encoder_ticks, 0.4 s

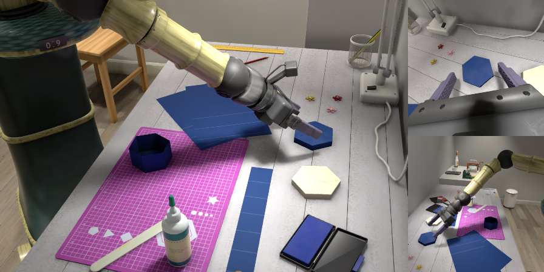R joints -7 82 46 84 -16 -5 125, 548 472 731, 17 75 -64, 98 -22 0, 96. Torso joints 643. Camera 1182 -91 1311, -72 36 -59, 48 88 -6
1965,2987,2568,3005,1863,1996,3472,96,643

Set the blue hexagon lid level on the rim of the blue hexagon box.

1934,3020,2565,2954,1868,1999,3468,96,643
